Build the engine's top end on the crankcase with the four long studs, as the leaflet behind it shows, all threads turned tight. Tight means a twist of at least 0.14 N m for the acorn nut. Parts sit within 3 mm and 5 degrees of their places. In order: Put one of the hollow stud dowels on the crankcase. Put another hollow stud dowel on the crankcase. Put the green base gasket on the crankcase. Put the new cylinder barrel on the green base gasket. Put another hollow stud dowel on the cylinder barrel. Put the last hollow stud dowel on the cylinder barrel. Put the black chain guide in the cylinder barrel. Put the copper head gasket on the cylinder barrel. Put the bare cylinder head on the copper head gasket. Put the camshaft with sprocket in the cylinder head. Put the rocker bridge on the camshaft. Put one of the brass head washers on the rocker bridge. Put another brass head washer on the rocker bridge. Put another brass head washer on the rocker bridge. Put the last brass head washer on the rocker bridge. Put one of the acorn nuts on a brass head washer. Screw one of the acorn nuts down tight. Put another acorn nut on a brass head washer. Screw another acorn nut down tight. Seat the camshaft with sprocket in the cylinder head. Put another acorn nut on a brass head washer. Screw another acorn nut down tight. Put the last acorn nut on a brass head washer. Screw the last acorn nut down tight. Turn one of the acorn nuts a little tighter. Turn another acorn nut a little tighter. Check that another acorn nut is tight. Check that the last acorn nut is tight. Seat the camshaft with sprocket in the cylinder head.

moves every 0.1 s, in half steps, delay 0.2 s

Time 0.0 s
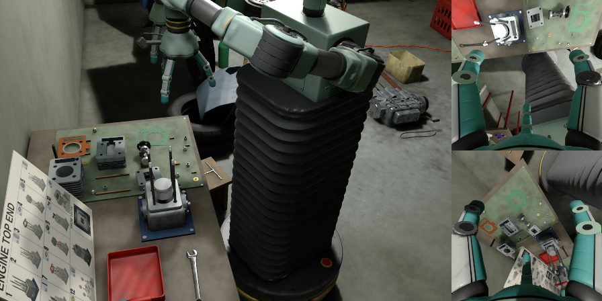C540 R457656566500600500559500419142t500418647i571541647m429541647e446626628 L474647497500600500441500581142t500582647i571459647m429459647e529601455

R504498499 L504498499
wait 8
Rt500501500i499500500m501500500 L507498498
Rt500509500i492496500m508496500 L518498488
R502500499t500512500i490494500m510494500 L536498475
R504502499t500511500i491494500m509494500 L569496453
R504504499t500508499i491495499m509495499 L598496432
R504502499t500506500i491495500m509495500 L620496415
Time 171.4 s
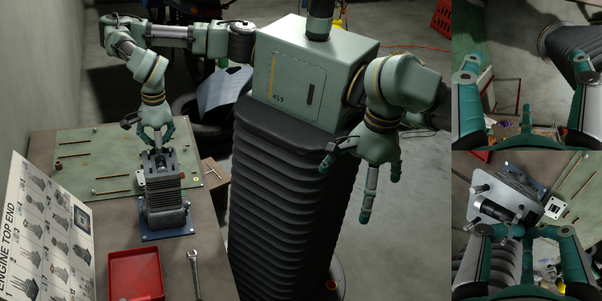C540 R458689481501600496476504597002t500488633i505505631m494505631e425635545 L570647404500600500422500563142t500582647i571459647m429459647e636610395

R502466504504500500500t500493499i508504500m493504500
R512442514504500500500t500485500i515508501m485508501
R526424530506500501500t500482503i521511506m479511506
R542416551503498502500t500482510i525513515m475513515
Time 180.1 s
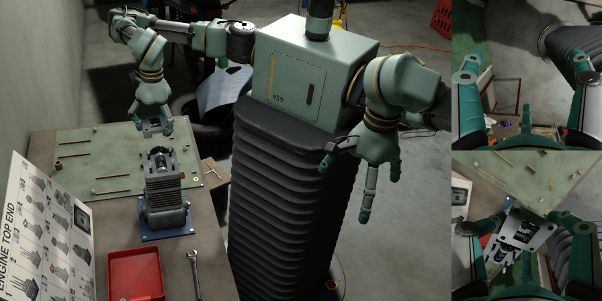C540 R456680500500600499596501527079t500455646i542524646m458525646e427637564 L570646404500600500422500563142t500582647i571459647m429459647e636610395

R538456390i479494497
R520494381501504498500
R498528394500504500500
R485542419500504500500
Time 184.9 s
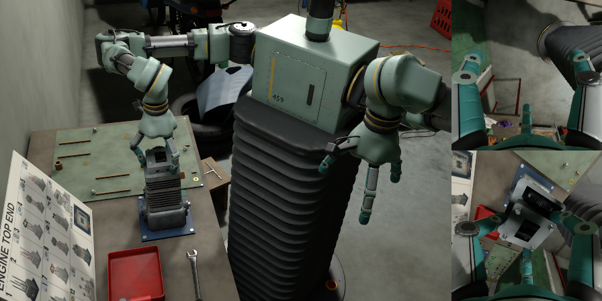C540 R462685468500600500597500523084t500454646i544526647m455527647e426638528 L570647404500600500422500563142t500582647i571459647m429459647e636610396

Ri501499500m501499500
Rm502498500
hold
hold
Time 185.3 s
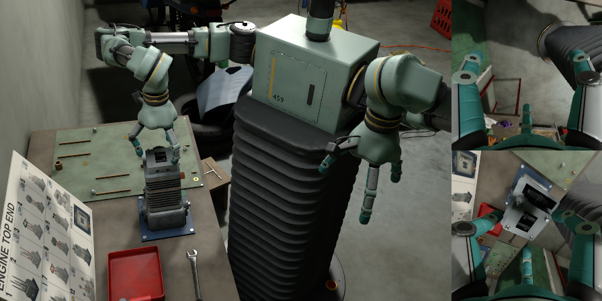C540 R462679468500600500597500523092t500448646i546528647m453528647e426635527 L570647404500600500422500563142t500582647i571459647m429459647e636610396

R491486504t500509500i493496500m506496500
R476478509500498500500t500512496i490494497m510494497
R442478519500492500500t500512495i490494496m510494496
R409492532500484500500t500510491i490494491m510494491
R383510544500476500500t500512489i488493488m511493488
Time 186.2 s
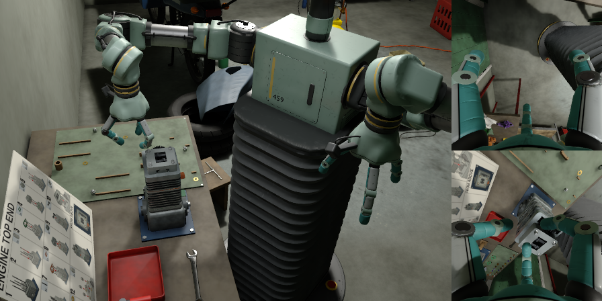C540 R441678475501600500593499536047t500469634i527516634m473516635e425632543 L570647404500600500422500563142t500582647i571459647m429459647e636610396

R392560580501458503500t500502500i496498500m504497500
R399566584501458503500t500505500i497498500m503498500
R404570587499458502500t500503500i499499500m501500500
R412576589500458500500t500504499i497498498m503498498
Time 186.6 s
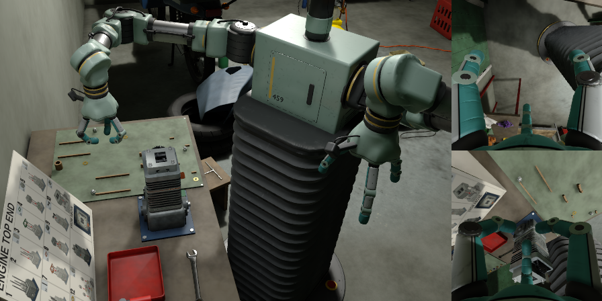C540 R419689488501600500582500557033t500473633i520512633m480512633e426635559 L570646404500600500422500563142t500582647i571459647m429459647e636610396

R418582591500458500500t500502500i499500500m501500500
R425588590499460502500t500501499i497498498m503498498
R432594590499464502500t500504498i493496497m507496497
R445600584499466502500t500501500i499499500m501499500
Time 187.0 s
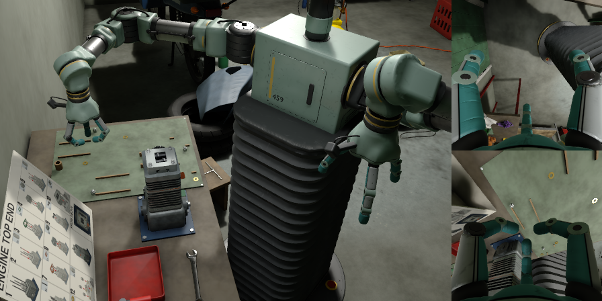C540 R402703504501600500564499577026t500478632i518510632m482510632e429639570 L570646404500600500422500563142t500582647i571459647m429459647e636610396

R456602574501470503500t500504499i496498498m504498498
R472596555501478503500t500499501i504502502m496502502
R483584536499486502500
R493562519
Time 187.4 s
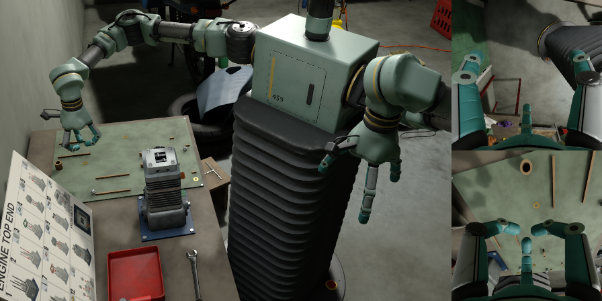C540 R391721520501600500546500589019t500480632i514508631m486508631e431645575 L570646404500600500422500563142t500582647i571459647m429459647e636610395

R499540509t500500501
R501520503i501501501
hold
R503500499
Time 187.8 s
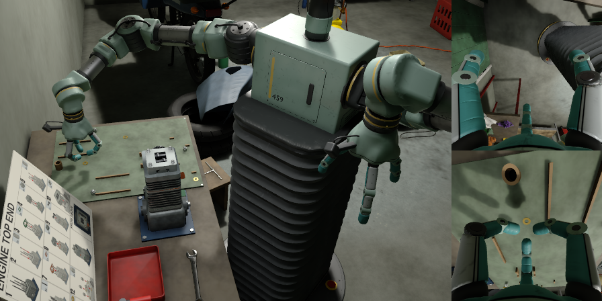C540 R388735525500600500540500592024t500479632i517510632m483510632e431649575 L570646404500600500422500563142t500582647i571459647m429459647e636610395

hold
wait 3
R503494499
hold
hold
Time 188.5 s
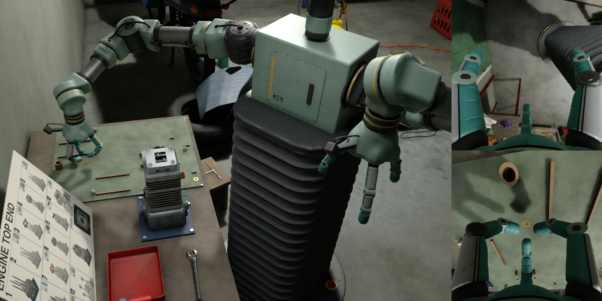C540 R388736525500600500541500591025t500480633i518510633m483510632e431649574 L570646404500600500422500563142t500582647i571459647m429459647e636610395

hold
R503502499502484501500
R503506499502466501500
R503512499500450500500
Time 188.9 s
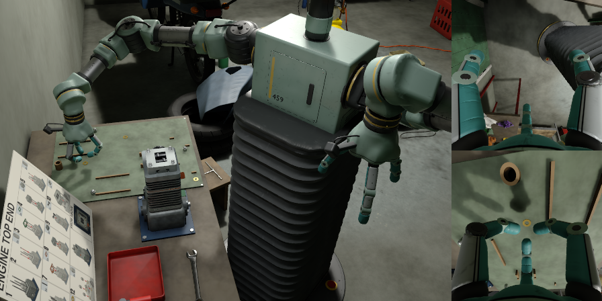C540 R388736524500600500541500591025t500480633i518510633m483510632e431649574 L570646404500600500422500563142t500582647i571459647m429459647e636610395

R502514501500442500500e497500489
R504518500500438500500e495502485
R503520499500442500500
R503522499500462500500
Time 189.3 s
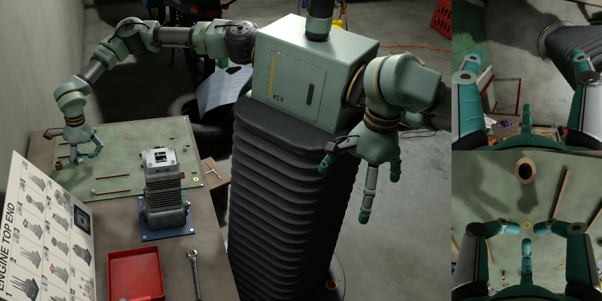C540 R389738524500600500515500599025t500480633i518510633m483510632e430650573 L570646404500600500422500563142t500582647i571459647m429459647e636610395

R502520501500482500500
hold
hold
hold
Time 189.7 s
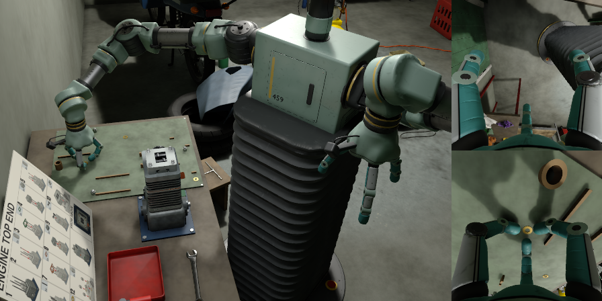C540 R389742524500600500488500599025t500480633i518510633m483510632e430651571 L570646404500600500422500563142t500582647i571459647m429459647e636610395

Rt500504500i496498500m503498500
Rt500505500m504498500
R502498501t500505500i496497500
Rt500504500i496497500m504498500
Rt500504500i496497500m504498500
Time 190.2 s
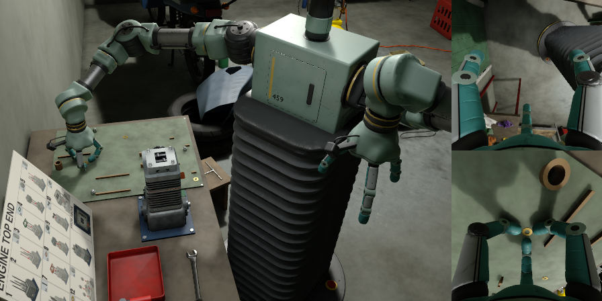C540 R389743524500600500488500599020t500483633i515509633m484509632e430651571 L570646404500600500422500563142t500582647i571459647m429459647e636610395

Rt500504500i496498500m504498500
Rt500504500i495498500m504498500
Rt500501499i498499499m502499499
Rt500503497i495497496m505497496
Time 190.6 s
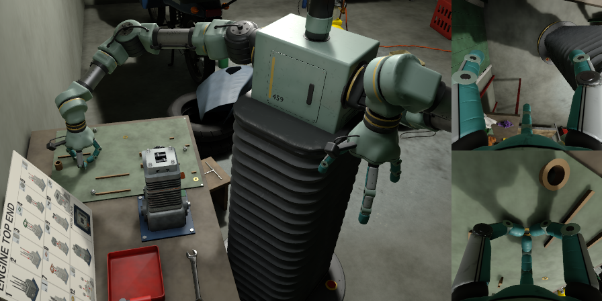C540 R389743524500600500488500599011t500487633i512507633m488507633e430651571 L570646404500600500422500563142t500582647i571459647m429459647e636610395

Rt500505495i492495493m507495493
hold
Ri492496494m507496494
hold
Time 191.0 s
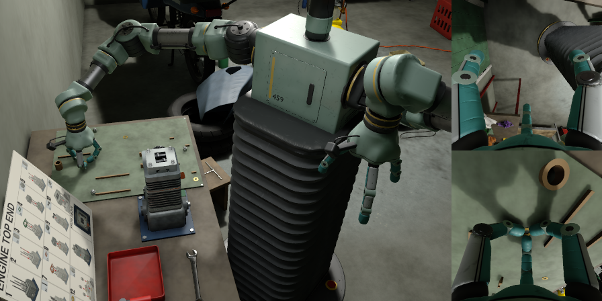C540 R389743524500600500488500599011t500487633i512506633m488507633e430651571 L570646404500600500422500563142t500582647i571459647m429459647e636610395

hold
R503482499
R505462499
R511424493500494500500
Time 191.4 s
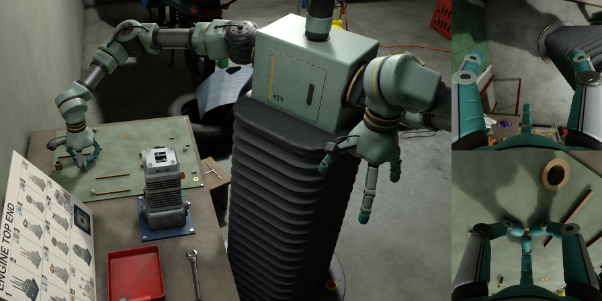C540 R389743524500600500488500599011t500487633i512506633m488507632e430651571 L570646404500600500422500563142t500582647i571459647m429459647e636610395

R521394485500488500500
R537376466500480500500
R552372452500474500500
R568380436500470500500
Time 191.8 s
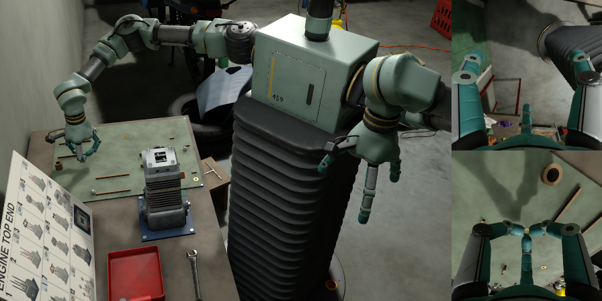C540 R390732523500600500484500599011t500487633i512506633m488507632e431647575 L569646404500600500422500563142t500582647i571459647m429459647e636610395

R578388428500468500500
R586400419500464500500
R591408414501462498500
R596418413501460498500
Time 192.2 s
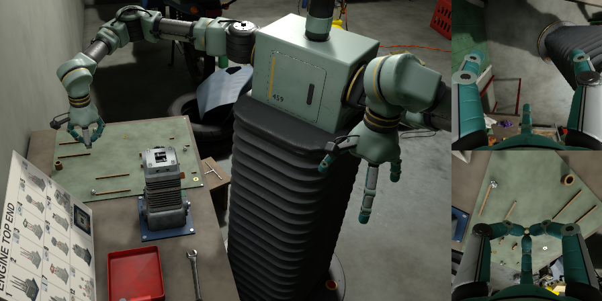C540 R401711512500600500467500594011t500487633i512506633m488507632e431640576 L570646404500600500422500563142t500582647i571459647m429459647e636610395

R598424410501460498500
R600430406500462500500e481464414
R601434404500462500500e484462402
R604442404498464499500e489460393
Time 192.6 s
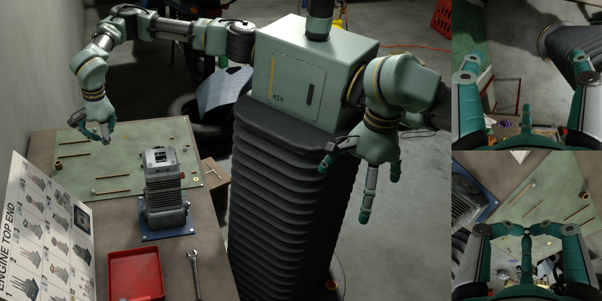C540 R418695496500600500445499584011t500487633i512506633m488507632e428636566 L570646404500600500422500563142t500582647i571459647m429459647e636610395

R607448403499466497500e494466385
R605454402499468497500e500472379
R601462404500472500500
R589476418500480500500
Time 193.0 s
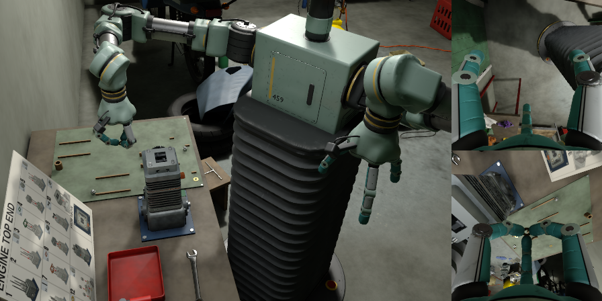C540 R436684478500600500427500569011t500487633i512506633m488507632e425629548 L570647404500600500422500563142t500582647i571459647m429459647e636610395

R575490433498486499500
R549504457
R527514479498496499500
R508514495
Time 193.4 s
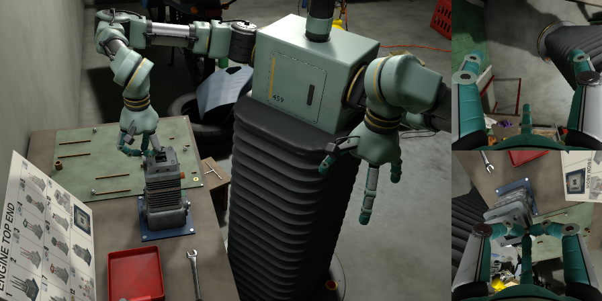C540 R453680462500600501418499557011t500487633i512506633m488507632e427625528 L570647404500600500422500563142t500582647i571459647m429459647e636610396

R502508501
hold
hold
R501498503
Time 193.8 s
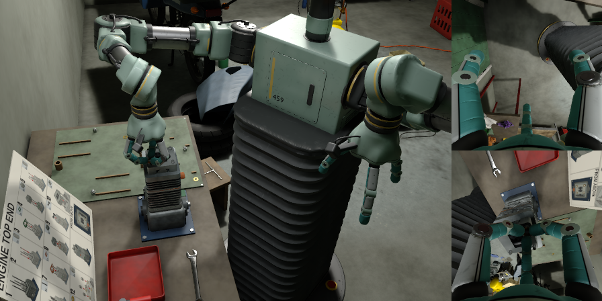C540 R456682459500600500417500556011t500487633i512506633m488507632e428626523 L570647404500600500422500563142t500582647i571459647m429459647e636610396

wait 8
R500498504
hold
hold
hold
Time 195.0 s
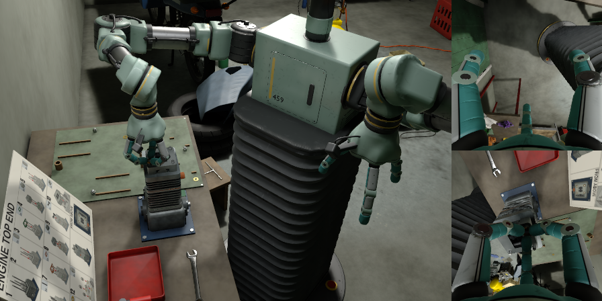C540 R456682459500600500417500556011t500487633i512506633m488507632e428627524 L570647404500600500422500563142t500582647i571459647m429459647e636610396

R501500503
R501502503
R501504503
R501506503
R501508503
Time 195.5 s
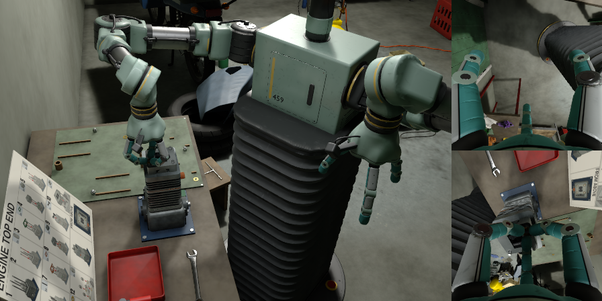C540 R456683460500600500417500556011t500487633i512506633m488507632e427627524 L570647404500600500422500563142t500582647i571459647m429459647e636610396

R501510503
R501510503
R501510503
R501508503
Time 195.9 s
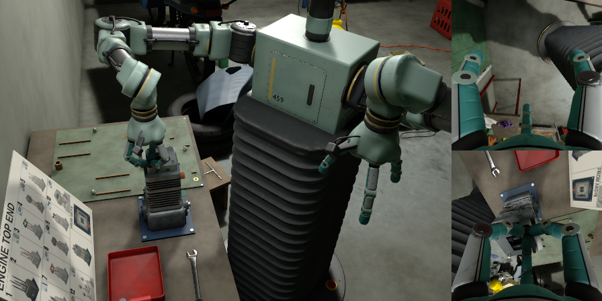C540 R456685460500600500417500556011t500487633i512506633m488507632e427628524 L570647404500600500422500563142t500582647i571459647m429459647e636610396

hold
hold
hold
Rt500502499i496498497m504498498
